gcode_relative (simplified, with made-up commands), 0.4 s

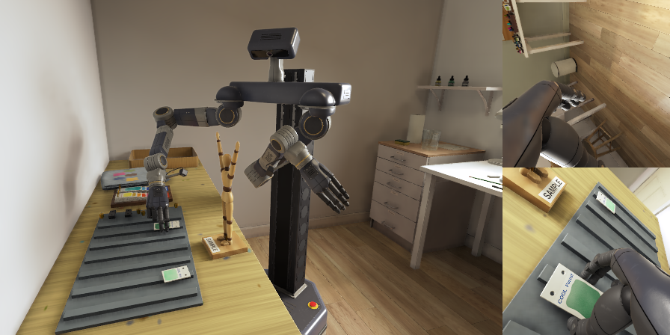R 473 -172 25, 2 3 -100, 55 84 3, 56, tips 15 11 124, 24 82 126, 6 82 125, -10 40 66, -22 39 59. L 199 342 186, -70 29 -65, -58 -76 29, 96, tips 15 12 123, 21 -106 124, 4 -106 125, -13 -107 122, -28 -104 102. Base. Camera 1054 718 533, -74 -61 -27, -64 77 1

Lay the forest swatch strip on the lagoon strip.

T1 G91 G1 X0.0 Y0.0 Z0.0 A0.0 B0.0 C0.0 S36.7
T1 M100 (thumb) 0.0 1.2 -1.1
T1 M100 (index) 0.0 0.4 0.0
T1 M100 (middle) 0.0 0.7 0.1
T1 M100 (ring) 0.1 0.4 -2.7
T1 M100 (little) 0.8 -0.1 -1.4
